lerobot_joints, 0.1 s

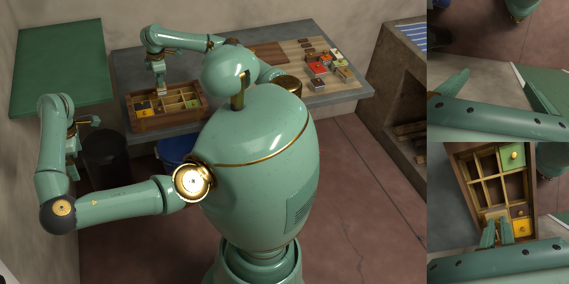R joints 102 23 -70 75 135 -138 48, 606 -144 146, 0 -1 -100, -82 57 0, 12. L joints 138 67 -100 110 -120 133 -135, 455 349 228, 0 0 -100, -76 65 0, 110. Torso joints 201. Base. Camera -369 694 1124, 45 -53 -72, -77 -63 -2
{"right_j1.pos": 101.7, "right_j2.pos": 23.0, "right_j3.pos": -69.8, "right_j4.pos": 75.5, "right_j5.pos": 134.7, "right_j6.pos": -138.2, "right_j7.pos": 48.4, "right_grip.pos": 11, "left_j1.pos": 137.9, "left_j2.pos": 67.5, "left_j3.pos": -100.1, "left_j4.pos": 110.0, "left_j5.pos": -120.0, "left_j6.pos": 132.9, "left_j7.pos": -135.3, "left_grip.pos": 100, "t1.pos": 201.4, "forward.pos": 0.0, "left.pos": 0.0, "turn_left.pos": 0.0}

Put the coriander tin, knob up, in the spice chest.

{"right_j1.pos": 99.7, "right_j2.pos": 18.9, "right_j3.pos": -67.9, "right_j4.pos": 71.4, "right_j5.pos": 130.4, "right_j6.pos": -137.3, "right_j7.pos": 46.7, "right_grip.pos": 0, "left_j1.pos": 137.7, "left_j2.pos": 67.4, "left_j3.pos": -100.1, "left_j4.pos": 110.1, "left_j5.pos": -119.9, "left_j6.pos": 132.8, "left_j7.pos": -135.1, "left_grip.pos": 100, "t1.pos": 202.0, "forward.pos": -0.1, "left.pos": 0.1, "turn_left.pos": 0.0}
